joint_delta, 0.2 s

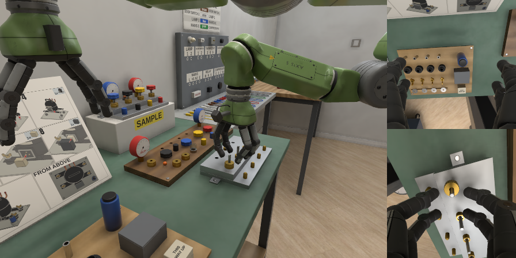R joints -29 -10 24 94 128 137 166, 387 -31 48, 0 0 -100, 99 -16 0, 34, tips 18 -25 146, 18 25 146, -18 25 146, -18 -25 146. L joints 16 -3 82 30 126 141 -160, 529 323 213, 0 0 -100, 0 -100 0, 126, tips 18 74 147, 18 -74 147, -18 -74 147, -18 74 147. Torso joints 834. Base. Camera 156 473 323, 55 -76 -35, -81 -59 0

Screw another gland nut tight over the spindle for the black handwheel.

R500489578472442578277501t500500500i500500500m500500500r500500500 L500501499500500500500500 B500500500
